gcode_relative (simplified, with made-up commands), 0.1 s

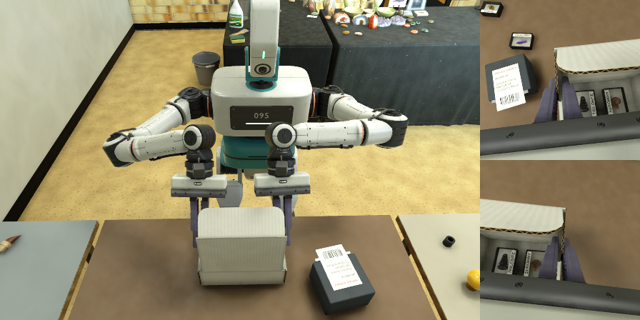R 563 -164 156, 58 -2 -82, -2 -100 0, 8. L 557 42 158, 58 4 -82, 7 -100 0, 10. Base. Camera 982 -48 827, -73 -2 -68, -2 100 -1

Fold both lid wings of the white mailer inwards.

T1 G91 G1 X0.4 Y-2.8 Z-0.6 A0.0 B0.1 C3.8 S9.2
T2 G91 G1 X0.1 Y2.0 Z0.0 A0.5 B0.0 C-3.9 S9.9
